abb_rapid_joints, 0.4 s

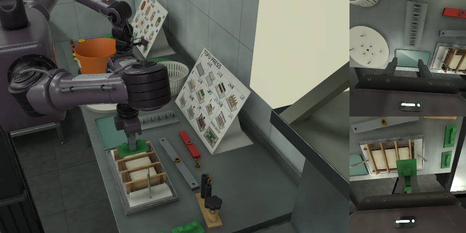R joints 107 41 -114 136 -72 0 3, 314 -135 225, -1 0 -100, -1 -100 0, 15. L joints 116 62 -125 118 -74 5 -37, 411 282 230, 0 0 -100, -1 -100 0, 56. Torso joints 883. Base. Camera 124 -1076 1008, 28 77 -58, 94 -35 -2
T_ROB_R: MoveAbsJ [107.5,40.6,-114.0,136.1,-72.1,0.5,3.3], vmax, fine, tool0;
T_ROB_R: g_MoveTo 14.9;
T_ROB_L: MoveAbsJ [115.7,62.0,-124.6,118.5,-74.0,4.6,-36.8], vmax, fine, tool0;
T_ROB_L: g_MoveTo 56.4;
Set_torso [883.2];
Set_base [0.0,0.0,0.0];

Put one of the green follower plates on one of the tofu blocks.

T_ROB_R: MoveAbsJ [100.2,21.3,-113.1,122.0,-68.4,-2.2,9.0], vmax, fine, tool0;
T_ROB_R: g_MoveTo 6.6;
T_ROB_L: MoveAbsJ [115.9,62.1,-124.5,118.6,-74.2,4.7,-36.7], vmax, fine, tool0;
Set_torso [881.6];
Set_base [-0.1,0.0,0.0];
